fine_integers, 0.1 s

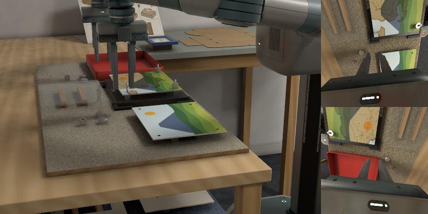R 654 -173 99, 1 0 -100, 100 0 1, 31. L 653 188 99, 1 1 -100, -100 0 -1, 31. Base. Camera 882 1459 452, -24 -92 -31, -97 26 -1
65401,-17332,9890,22126,22175,45,3115,65287,18824,9881,-22175,22098,-41,3111,0,0,0

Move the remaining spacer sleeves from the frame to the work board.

58379,-14437,9906,22220,22260,-17,3115,58497,15416,9793,-22263,22179,52,3111,0,10,0
